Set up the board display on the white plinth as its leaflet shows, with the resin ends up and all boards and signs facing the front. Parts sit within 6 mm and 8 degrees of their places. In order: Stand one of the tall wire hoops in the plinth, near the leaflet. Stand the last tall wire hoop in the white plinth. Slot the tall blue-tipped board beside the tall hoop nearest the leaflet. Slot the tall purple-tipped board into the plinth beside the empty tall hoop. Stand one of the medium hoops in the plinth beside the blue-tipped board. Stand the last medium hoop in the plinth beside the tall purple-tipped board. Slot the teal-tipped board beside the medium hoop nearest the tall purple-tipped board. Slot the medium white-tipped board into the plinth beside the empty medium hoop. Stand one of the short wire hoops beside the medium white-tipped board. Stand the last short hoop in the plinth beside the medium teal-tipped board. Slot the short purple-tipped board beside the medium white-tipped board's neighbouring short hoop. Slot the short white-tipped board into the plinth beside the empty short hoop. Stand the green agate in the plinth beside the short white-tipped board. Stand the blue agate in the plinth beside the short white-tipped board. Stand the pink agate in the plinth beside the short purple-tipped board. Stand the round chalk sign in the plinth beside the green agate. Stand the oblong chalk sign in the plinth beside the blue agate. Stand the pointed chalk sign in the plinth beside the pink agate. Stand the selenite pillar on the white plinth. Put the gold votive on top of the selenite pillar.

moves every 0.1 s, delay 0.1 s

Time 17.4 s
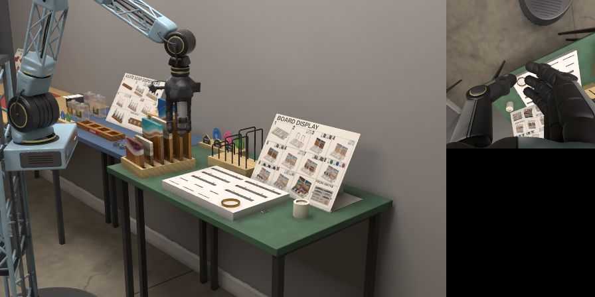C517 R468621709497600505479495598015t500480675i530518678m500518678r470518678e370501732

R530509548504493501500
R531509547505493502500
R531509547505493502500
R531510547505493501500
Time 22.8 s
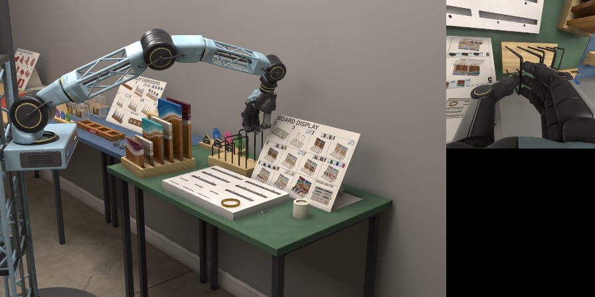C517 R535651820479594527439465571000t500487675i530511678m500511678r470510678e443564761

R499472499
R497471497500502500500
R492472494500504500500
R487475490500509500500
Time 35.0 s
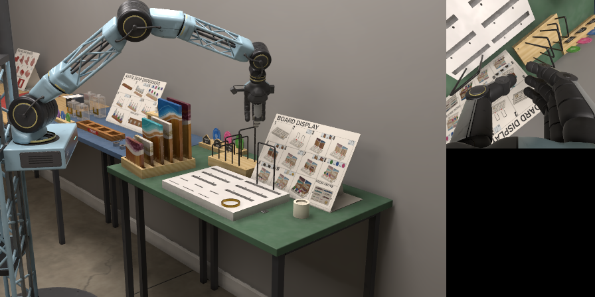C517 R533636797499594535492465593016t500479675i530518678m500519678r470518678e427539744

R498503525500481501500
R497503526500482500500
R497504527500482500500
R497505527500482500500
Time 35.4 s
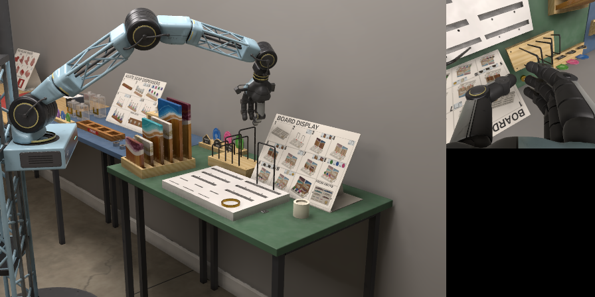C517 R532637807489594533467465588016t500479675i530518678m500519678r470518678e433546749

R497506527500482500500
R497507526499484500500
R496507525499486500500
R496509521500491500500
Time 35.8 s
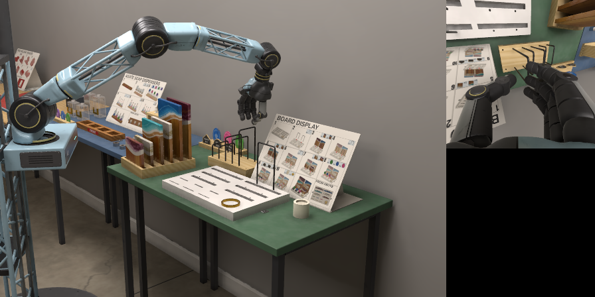C517 R531640818481594529446466577016t500479675i530518678m500519678r470518678e438554757

R496511516500496500500
R497510510
R498508506
R499505502
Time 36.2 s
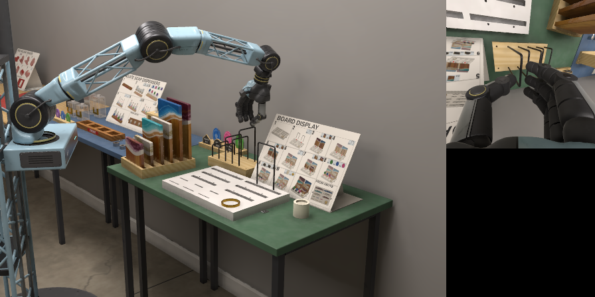C517 R529644826478594526439466572016t500479675i530518678m500519678r470518678e440558762

hold
hold
hold
R498506501501500500500
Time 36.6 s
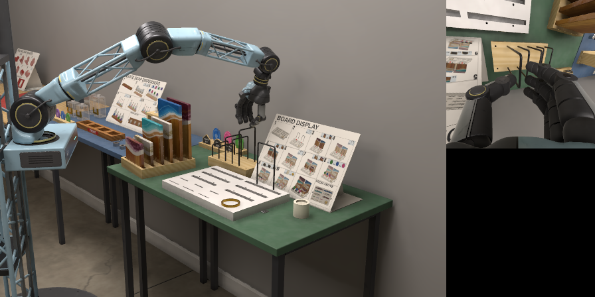C517 R529645826479594527439466572016t500479675i530518678m500519678r470518678e440558762

R497512503
R496515503
R497513503
R497509502
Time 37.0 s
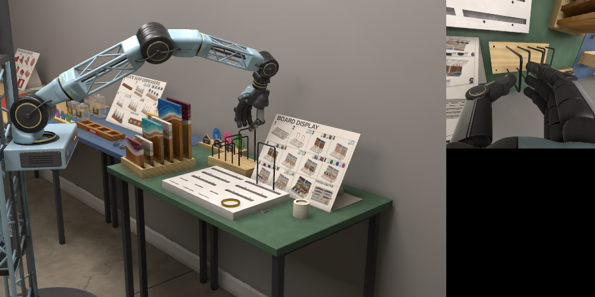C517 R528650827478594527439465572016t500479675i530518678m500519678r470518678e441559761

R499505502
hold
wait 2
R500500500t500502501i500496500m500496500r500497500
Rt500504501i500495500m500494500r500495500
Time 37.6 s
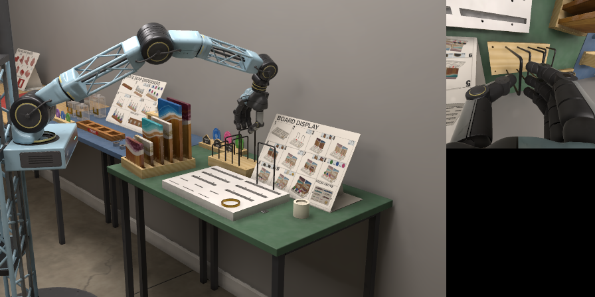C517 R528652828479594527439465572016t500479675i530518678m500519678r470518678e441559761

R500500501i500495500
Rt500505500i500495500m500494500r500495500
Rt500506500i500495500m500494500r500495500
Rt500506500i500495500m500494500r500495500
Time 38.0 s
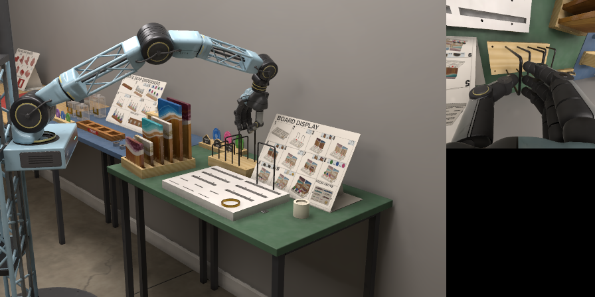C517 R528652828479594527439465572005t500484676i530512678m500512679r470513678e441559762

Rt500501500i500498500m500499500r500495500
Rt500508496i500496498m500495497r500497498
Rt500516492i500492496m500491495r500493496
Rt500522489i500489495m500488495r500490495
hold
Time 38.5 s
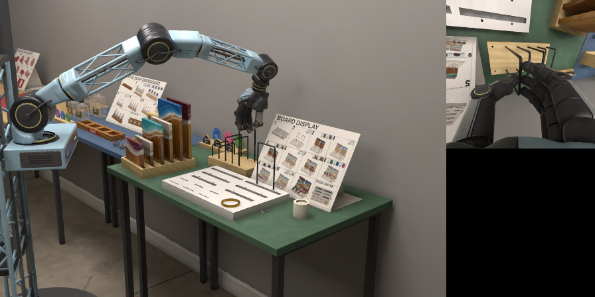C517 R528652828479594527439465572001t500486676i530510678m500510678r470510678e441559762

Rm500488495
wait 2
R500490500
R500481500
R500474500
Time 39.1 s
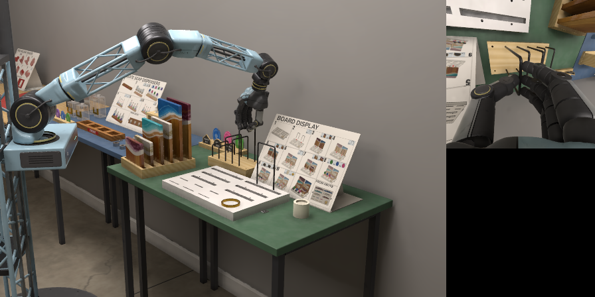C517 R528650828479594527439465572000t500486676i530510678m500510678r470510678e441559762

R500474499
R499475498500503500500
R497477496500507500500
R495481493500512500500
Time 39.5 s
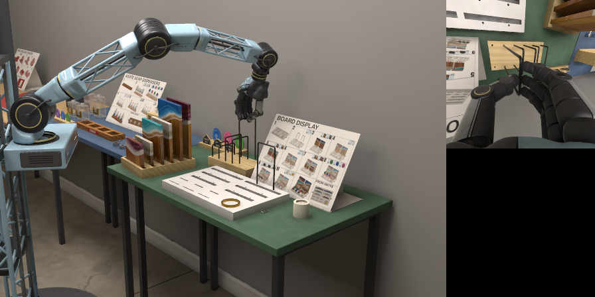C517 R527639828480594528442466573000t500486676i530510678m500510678r470510678e439555762

R494487491500516500500
R493490491501518500500
R492491491501518500500
R492493490500518500500
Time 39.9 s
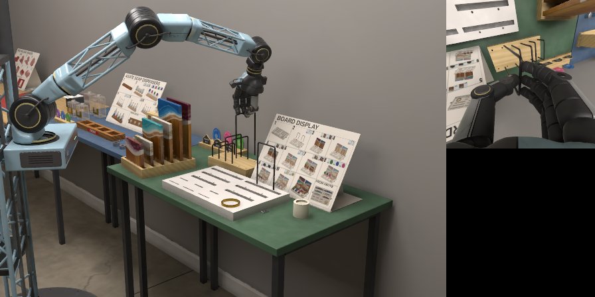C517 R525634825487594532460465585000t500486676i530510678m500510678r470510678e432545757

R492495490500518500500
R492497490500519500500
R492497489501519500500
R491498490501518500500
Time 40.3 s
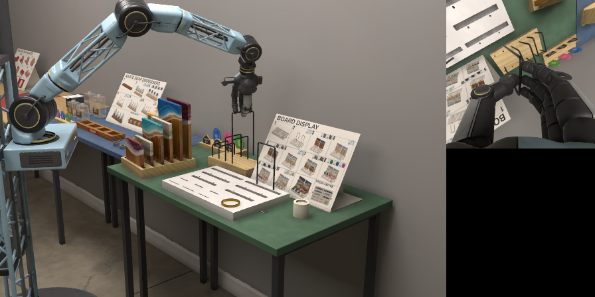C517 R522632821496594535484465592000t500486676i530510678m500510678r470510678e424535754

R491498490500518500500
R491499490500518500500
R491500490500518500500
R492501489500519501500
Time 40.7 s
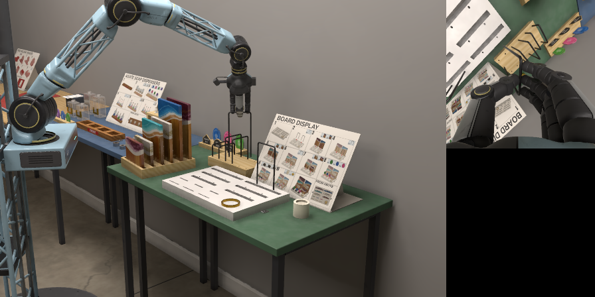C517 R518632817505593536509464593000t500486676i530510678m500510678r470510678e416526752

R492501490500519501500
R491501490500518500500
R491502491500518500500
R491502490500519500500
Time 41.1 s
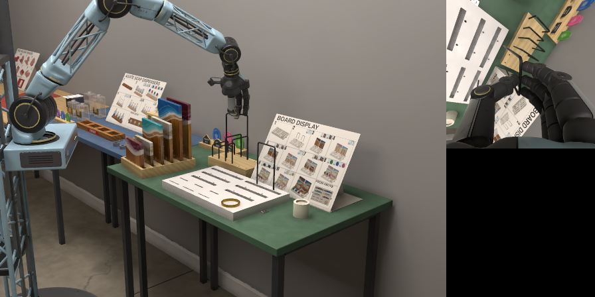C517 R515633812515593534534463587000t500486676i530510678m500510678r470510678e408520753

R492504491500519500500
R492504490500518500500
R491504491500517500500
R492505492500516500500
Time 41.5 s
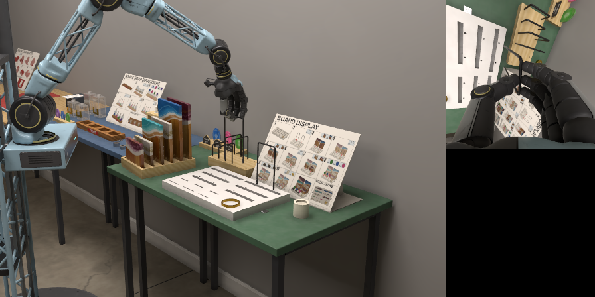C517 R512635808523593529556463574000t500486676i530510678m500510678r470510678e401515756

R493506493500515500500
R495507493499512500500
R495508494499508500500
R496507496
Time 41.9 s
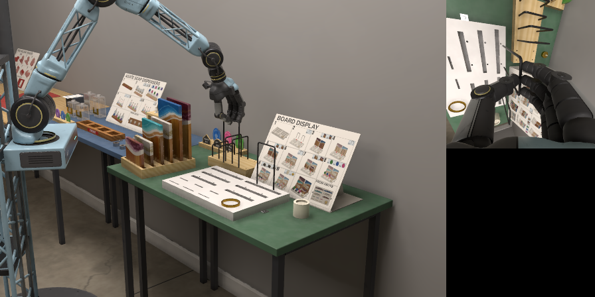C517 R510637805528593524570463561000t500486676i530510678m500510678r470510678e397512760

R497507497500501500500
R499505498
R500503500
R500501500
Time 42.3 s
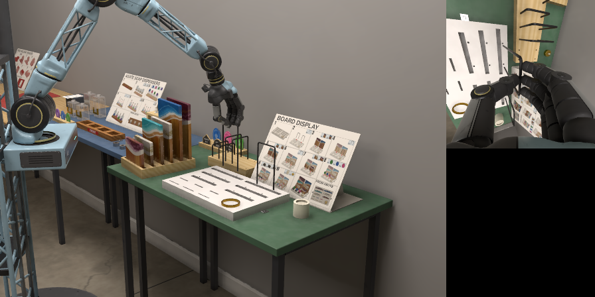C517 R509640804528593524571463560000t500486676i530510678m500510678r470510678e397512760

hold
hold
hold
hold
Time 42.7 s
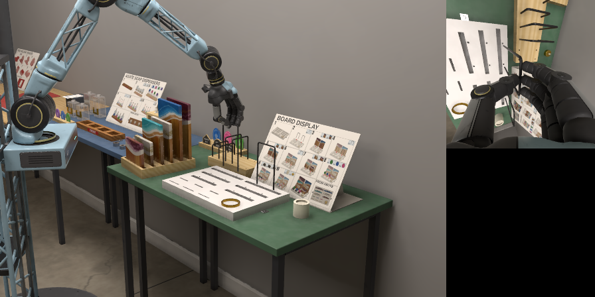C517 R509640804528593524571463560000t500486676i530510678m500510678r470510678e397512760

R499502501
R498504502
R498505502
R498505502
